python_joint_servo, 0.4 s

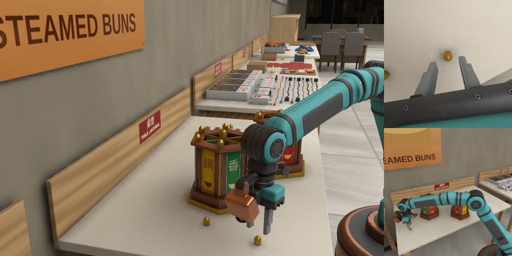R joints -57 30 74 0 76 -11, 541 739 54, 0 0 -100, -93 37 0, 38. Camera 417 1602 580, 32 -90 -29, -94 -33 0
arm.servo_j([-0.995, 0.521, 1.296, -0.002, 1.324, -0.191])
arm.gripper.move(0.038)

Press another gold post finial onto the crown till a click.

arm.servo_j([-0.995, 0.529, 1.317, -0.002, 1.295, -0.192])
